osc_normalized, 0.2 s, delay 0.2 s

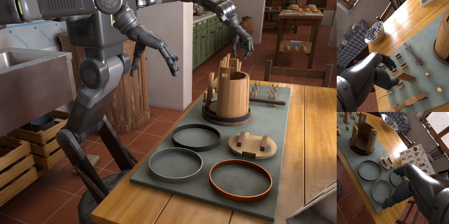R 369 -316 1093, 0 0 -100, 87 49 0, 96, tips 15 -12 123, 21 106 124, 4 106 125, -13 107 122, -28 104 102. L 499 343 1009, -7 0 -100, -100 3 7, 30, tips 15 -25 124, 24 -69 125, 6 -69 125, -9 -40 66, -22 -39 60. Base. Camera 729 -1010 1315, -38 83 -41, 91 40 -2

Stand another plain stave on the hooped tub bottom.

[0.000, 0.000, 0.000, 0.000, 0.000, 0.000, -1.00, 0.000, 0.000, 0.000, 0.000, 0.000, 0.000, 0.000, 0.000, 0.000, 0.000, 0.000, 0.000, 0.000, 0.000, 0.000, -0.003, 0.003, -0.008, 0.009, 0.003, 0.004, 0.39, 0.000, 0.000, 0.000, 0.000, 0.000, 0.000, 0.000, 0.000, 0.000, 0.000, 0.000, 0.000, 0.000, 0.000, 0.000, 0.000, 0.000, 0.000]
